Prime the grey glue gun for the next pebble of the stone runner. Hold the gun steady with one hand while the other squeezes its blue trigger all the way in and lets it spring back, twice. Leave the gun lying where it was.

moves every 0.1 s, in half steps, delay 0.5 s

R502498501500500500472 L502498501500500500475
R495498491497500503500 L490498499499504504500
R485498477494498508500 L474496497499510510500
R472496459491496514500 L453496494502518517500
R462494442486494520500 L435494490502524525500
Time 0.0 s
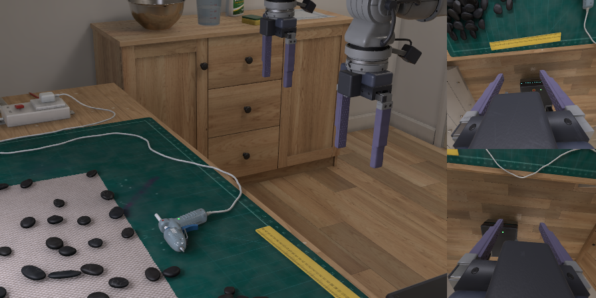C522 R531599588500600500453500588080e554536596 L556599481500600500453500588080e578536493

R454490430485494524500 L424490491501528530500
R452488429482494524500 L421486494503530531500
R454484428482494524500 L422482500503530531500
R455482429482494524500 L423480501503530531500
R455478429484494526500 L427476504500530531500
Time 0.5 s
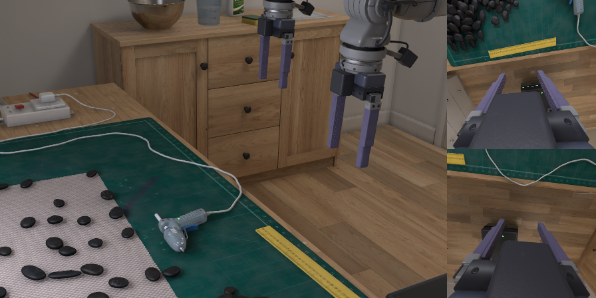C522 R527599582494600496452500587068e554536595 L550599480493600501460497592066e577536492

R458476429482494524500 L428474508500530531500
R458472429482494524500 L431470511502530533500
R460470430482494524500 L433468512503530531500
R461466428484494526500 L437466513503530531500
R464464428484494526500 L439464517501530530500
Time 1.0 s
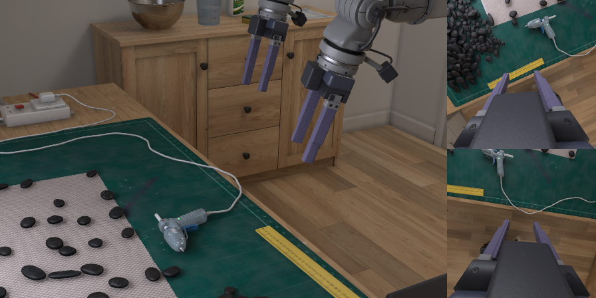C522 R515596565475595482447502585052e554536587 L531596479470595508486488598055e573536487

R464462431482494524500 L445460519502530533500
R465460432482494524500 L448458522502530533500
R468456432482494524500 L452456523503530531500
R471454432484494526500 L455454523503530531500
R471452434482494524500 L461452525503530531500
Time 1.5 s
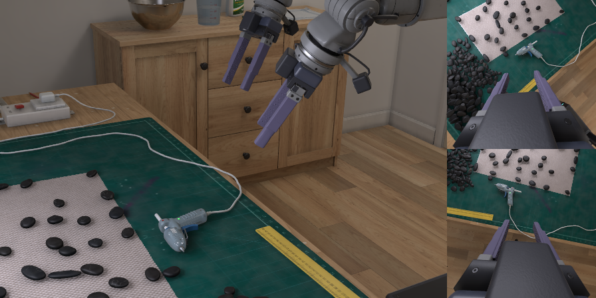C522 R505590548459585469442502582052e554536580 L514589482450585519514486598055e568536483

R474450434482494524500 L465452526503530531500
R479454444485494521500 L471456525501526527500
R486460454487496518500 L479464519502520523500
R491472474493496512500 L488474514501514514500
R497484487
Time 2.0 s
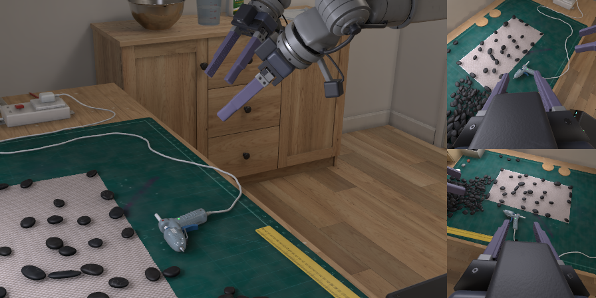C522 R497581531445571456438501579052e553536572 L502580487437570534541492591055e564536479

hold
hold
hold
hold
R503496503 L503496503
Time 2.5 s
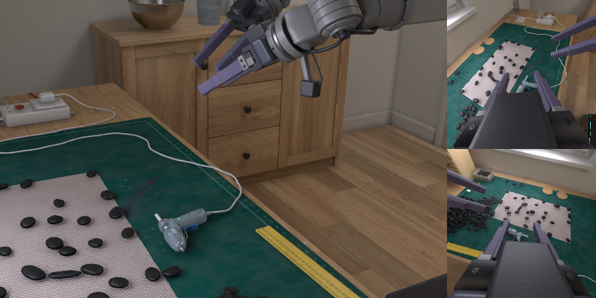C522 R493573520438558447435500576052e553536567 L496573491433558547557500582055e560536475

hold
hold
L503496503
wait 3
R502500501 L502500501
R502508501e502512501 L502508501e500512500
R502520501e502524501 L502520501e502524501
R503532500499500502500e502538501 L502532501e503538500
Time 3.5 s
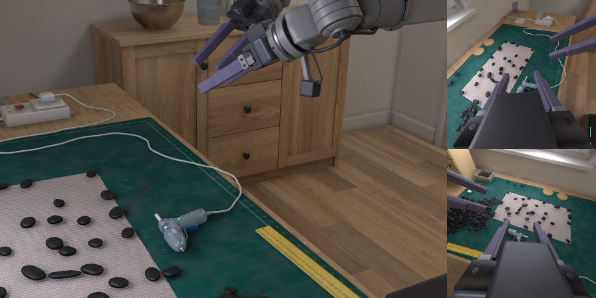C522 R493573520438558447435500576052e553536567 L497572492433557547557500582055e561536475

R502540501e502544501 L503540500e502544501
R502548501e498548499 L503548500e500548500
R502556501e497550497 L502556501e497550503
R502560501e495550496 L502558501e497550503
R503558500e498550496 L502556501500500503500e497550503
R503556500e498550499 L502556501e499550502
R503554500e500550500 L502554501e499550502
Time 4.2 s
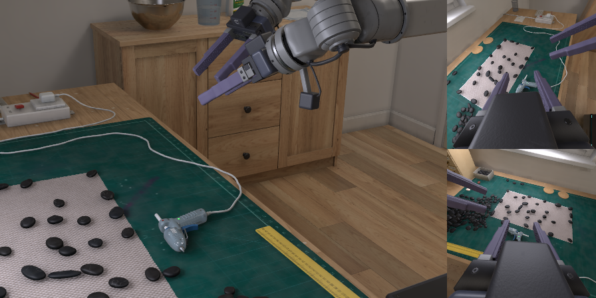C522 R493578520438557447435500576052e553542567 L497578492433557547557500582055e561542475

R502552501e500550500 L502552501e500550500
R502552501e500550500 L502552501e500550500
R502552501e500550500 L503552500e500550500
R502552501e500550500 L502552501e500550500
R502552501e500550500 L502552501e500550500
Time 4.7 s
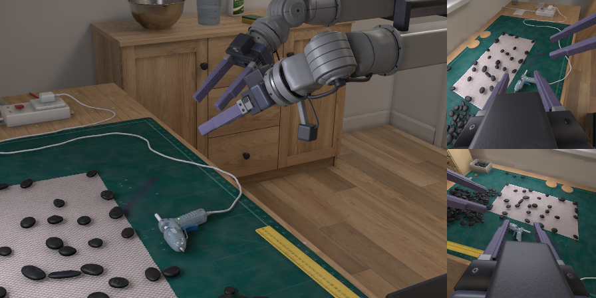C522 R493592520439559447435500576052e553554566 L497591492434559546557500582055e560554475

R502556501e498550499 L502556501e497550500
R502556501e498550499 L502556501e497550500
R502554501e500550500 L502554501e498550499
R502552501e500550500 L502550501e500550500
R502552501e500550500 L502552501e500550500
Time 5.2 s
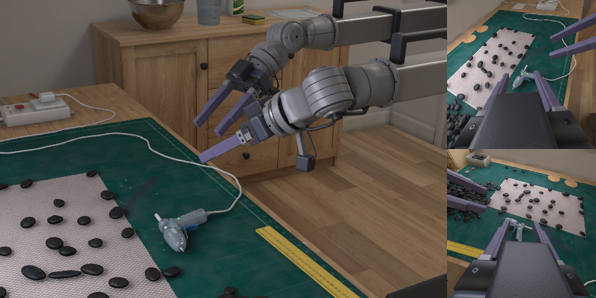C522 R493604520439559447435500576052e553567566 L497604492433559546557500582055e560567476

R502554501e500550500 L503554500e500550500
R502554501e500550500 L502554501e498550499
R502554501e500550500 L502554501e498550499
R502552501e500550500 L502552501e498550499
R502552501e500550500 L502552501e498550499
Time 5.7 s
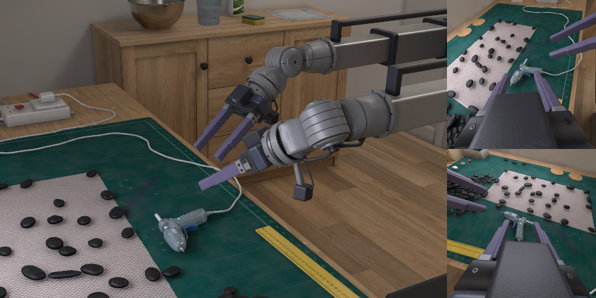C522 R493617520439559447435500576052e553579566 L497616492434559546557500582055e560579476

R502550501e502550501 L502550501e500550500
R502544501e503550503 L500544500e503550497
R502534501e503544503 L501534498e503544497
R502522501e502530501 L503522500e503530497
R502510501e500514500 L502508501e500514500
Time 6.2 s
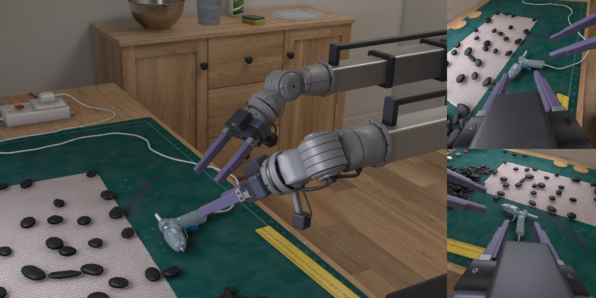C522 R493629520439559447435500576052e553592566 L497629492434559546557500582055e560592476

hold
hold
hold
R495506496504500495500
R489516491508502491500
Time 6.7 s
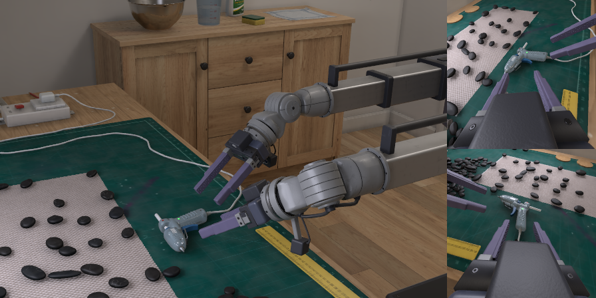C522 R493639520438557447435500576052e553603567 L497639492433557547557500582055e561603475

R484526484510502488500 L502498501
R484530484513500485500
R486528486513500485500
R488524490510500488500
R492514494508500491500
R497508497
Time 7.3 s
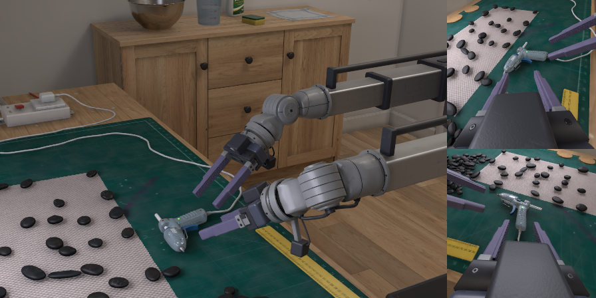C522 R492641520439560448435500576052e551603565 L497639492433557547557500582055e561603475

hold
R500498500
R500498500500500500500
R500498500500500500460
R502496501500500500460
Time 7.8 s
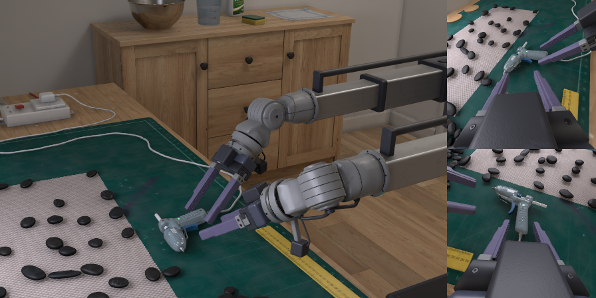C522 R488648516446570454435500576052e544603559 L497640492433557547557500582055e561603475

R502496501500500500460
R502496501500500500460
R502496501500500500462
hold
hold
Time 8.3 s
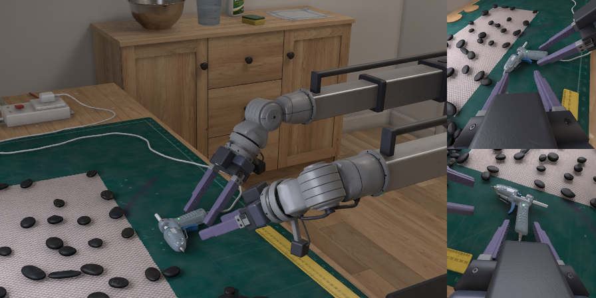C522 R488648516447571455435500576052e543603558 L497640492433557547557500582055e561603475

hold
hold
hold
R503496503500494500500
R503496503500486500500
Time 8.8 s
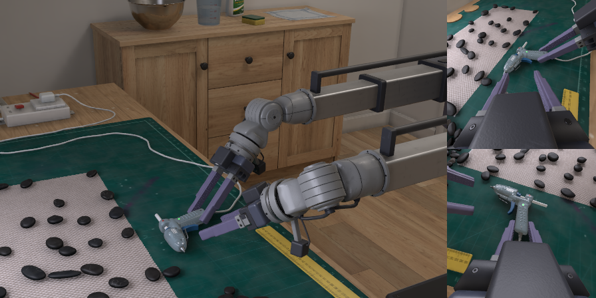C522 R488648516447571455435500576028e543603558 L497640492433557547557500582055e561603475

R506496505500478500500
R507496504500472500500
R509496505500470500500
R507496504500470500500
R509496505500470500500
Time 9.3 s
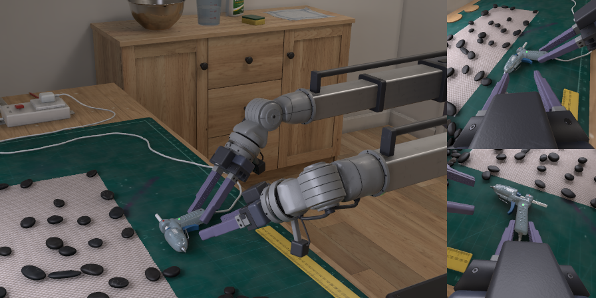C522 R488648516448571453433500575028e543603558 L497640492433557547557500582055e561603475

R509496505500470500500
R506496505500474500500
R506496502500480500500
hold
R503496503500496500500
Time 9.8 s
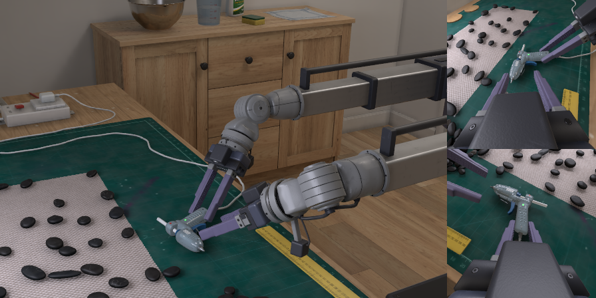C522 R490648517460571443418500558028e538603564 L497640492433557547557500582055e561603475

hold
hold
R500496500500500500540 L497506503497498495500
R500496500500500500540 L494516508495498491500
R502496501500500500540 L488526511490498487500
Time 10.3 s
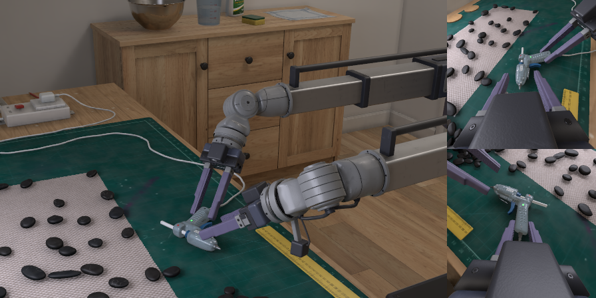C522 R491648518470571437410500543028e532603568 L497640492433557547557500582055e561603475

R502496501500500500540 L488530511488500483500
R502496501500500500540 L490528509488500483500
R502496501500500500533 L491524508490500487500
L495514506492500491500
L497506503
R503496500
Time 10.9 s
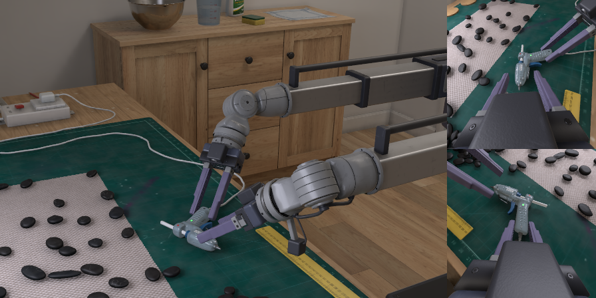C522 R491648518470571437410500543034e532603569 L495643493435562544557500583055e558603478

L502498501498500499460
R502496494 L502498501500500500460
R501496490500502500500 L502496501500500500460
R496496483
R493496481 L503496500500500500460
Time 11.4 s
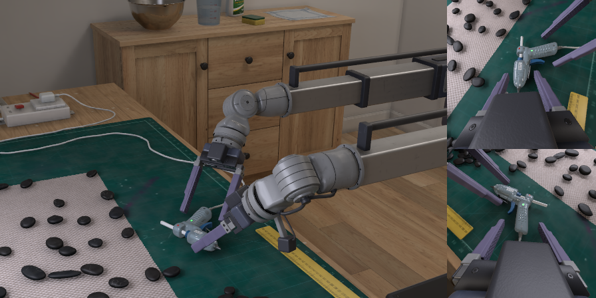C522 R491648518470571437410500543076e532603569 L493648494442571540557500582055e552603481

R491496477 L503496500500500500460
R491496477 L501496498500500500490
R493496481 L502496501500500500490
R495496488 L502496501500500500490
R499496494
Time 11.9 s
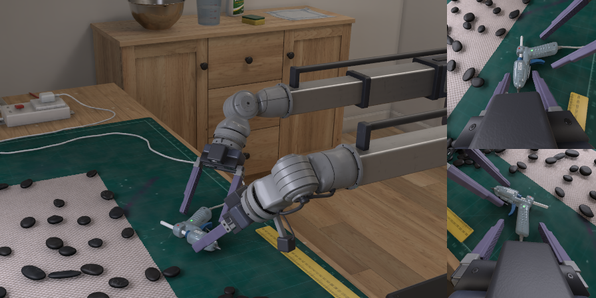C522 R491648516469571437410500544076e532603567 L493648495442571540557500582044e552603481

hold
hold
hold
hold
hold
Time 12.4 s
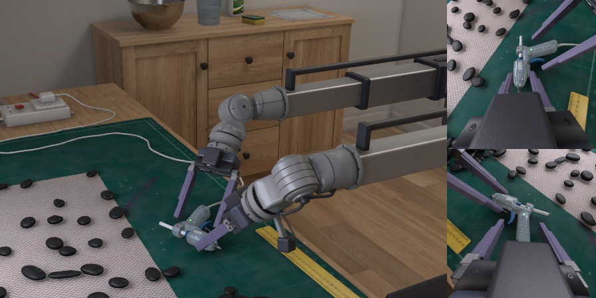C522 R488648511469571437410500544076e530603563 L493648494442571540557500582036e552603481

hold
hold
R502496501500500500460
R502496501500500500460
R502496501500500500460
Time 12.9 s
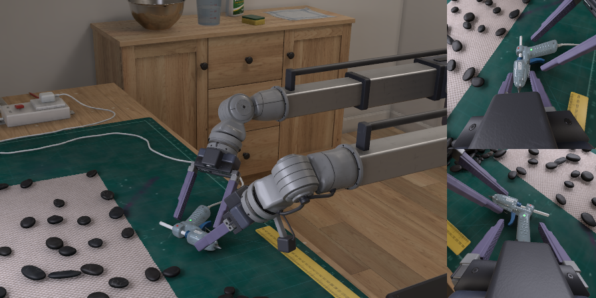C522 R488648511469571437410500544076e530603562 L493648494442571540557500582036e552603481

R502496501500500500460
R502496501500500500460
R500496500499500502460
R499494502500500503460
R501496498499500502490
R500496500500502500533
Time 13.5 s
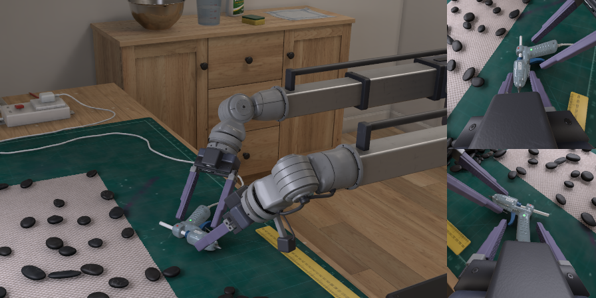C522 R488648511470571437410500544061e530603562 L493648494442571540557500582036e552603481

R500496500500502500500
hold
hold
hold
hold
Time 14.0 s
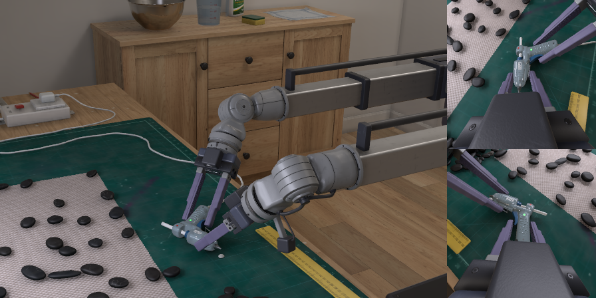C522 R488648511470571437410500543037e530603563 L493648494442571540557500582036e552603481

R503496500500500500460
R503496500500500500460
R503496500500500500460
R502496501
R502496501500500500460
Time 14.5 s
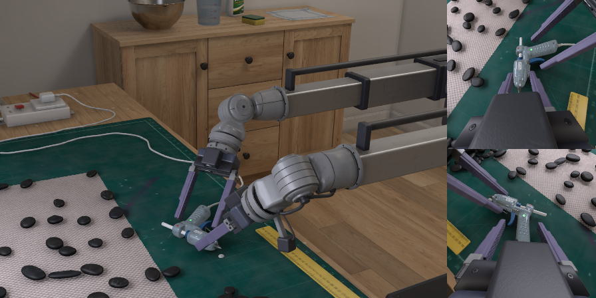C522 R488648511469571437410500544070e530603562 L493648495442571540557500582036e552603481

R500496503500500500460
R499496502500500500460
R500496500500500500490
R500496500500502500490
R500496500500502500490 L502496501
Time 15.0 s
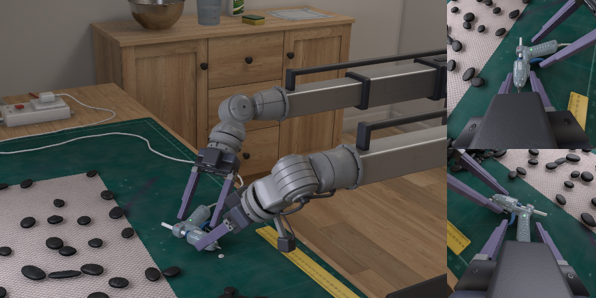C522 R488648511469571437410500544055e530603562 L493648494442571540557500582036e552603481

R500496500500502500533
hold
hold
hold
hold
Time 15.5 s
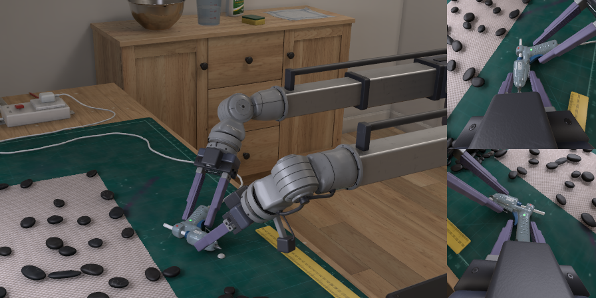C522 R488648511470571437410500543037e529603563 L493648494442571540557500582036e552603481

R502496501
hold
hold
hold
hold
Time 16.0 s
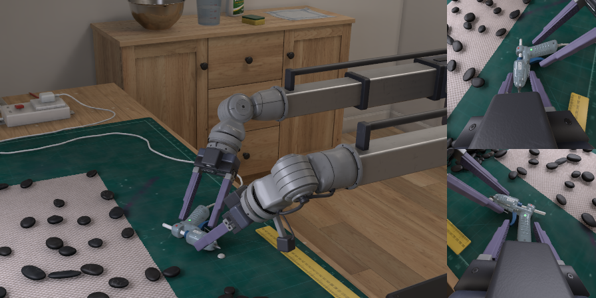C522 R488648511470571437410501543057e529603562 L493648495442571539556500583036e552603482

R506496515502498501494
R510496529500494503490
R512496539
R512496533500494500500
R508496522500496500500
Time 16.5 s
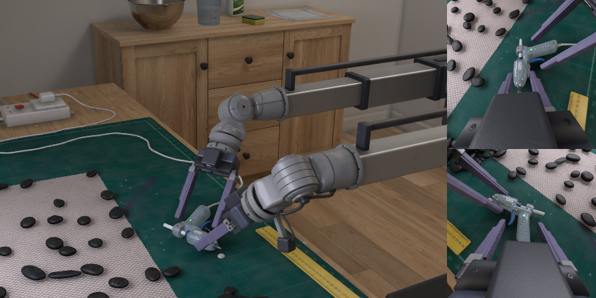C522 R488648511470571437410500544070e530603562 L493648494442571540557500582036e552603481

hold
hold
R500496500500500500460 L502496501500500500517
R500496500500500500460
R502496501500500500460
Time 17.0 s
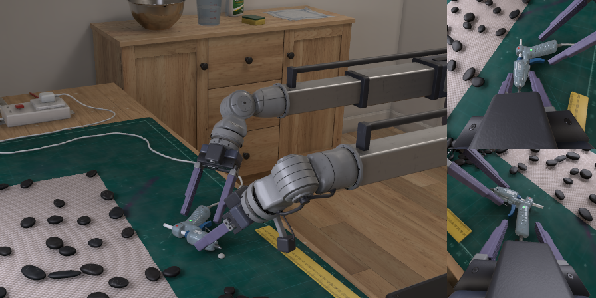C522 R490648516471571436409499541060e531603568 L493648494442571540557500582036e552603481

R502496501500500500460
R502496501500500500467
hold
hold
hold
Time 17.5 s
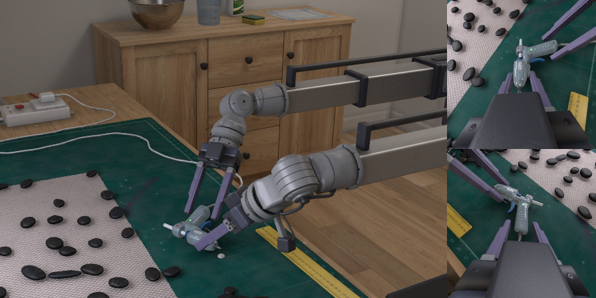C522 R490648518472571436408499540042e530603569 L493648494442571540557500582036e552603481

L508486496503500505503
L515474492508500512500
L523460485512500517500
L531454482513500522500
R501496498500506500500 L546452470513500522500
